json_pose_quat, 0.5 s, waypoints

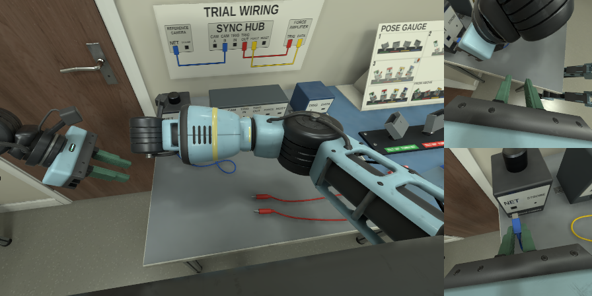R 600 103 53, 70 0 -71, 1 -100 1, 15. L 436 187 113, 6 -64 -76, -100 -8 0, 28. Base. Head -8 50. Camera 188 -10 461, 63 -9 -77, -14 -99 0
{"right": {"position": [0.600, 0.103, 0.053], "rotation": [0.003, 0.926, 0.004, 0.378], "gripper": 0.015}, "left": {"position": [0.436, 0.187, 0.113], "rotation": [0.232, 0.691, -0.636, 0.254], "gripper": 0.028}, "base": [0.000, 0.000, 0.000], "head": [-0.136, 0.880]}

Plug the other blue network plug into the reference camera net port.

{"right": {"position": [0.607, 0.103, 0.051], "rotation": [-0.002, 0.927, 0.002, 0.375], "gripper": 0.000}}
